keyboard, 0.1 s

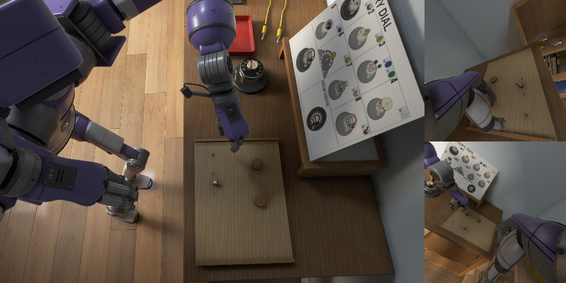R -188 530 136, 0 100 0, 100 0 -5, 96, tips 15 -12 123, 21 106 124, 4 106 125, -13 107 122. L 60 773 340, 0 100 0, -51 0 86, 25, tips 15 -19 124, 15 -75 125, 6 -43 74, -10 -40 66. Base. Camera 1732, 2 92 40, 100 -2 0

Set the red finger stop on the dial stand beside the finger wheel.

L> a5 f1 s13 e8
